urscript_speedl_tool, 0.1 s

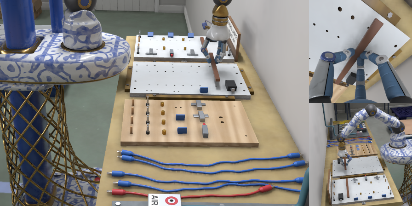R 257 611 1536, -1 100 0, 100 1 0, 7, tips 0 -23 146, 5 3 145, -5 3 146. Base. Camera 681, 1 47 88, 100 -2 0

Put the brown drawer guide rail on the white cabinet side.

speedl(in_tool([-0.005, 0.000, 0.019, 0.00, 0.00, 0.00]), a=5)
rq_move(227)
set_thumb([0.000, 0.000, 0.000])
set_index([0.000, 0.000, 0.000])
set_middle([0.000, 0.000, 0.000])
set_base([0.000, 0.000, 0.00])
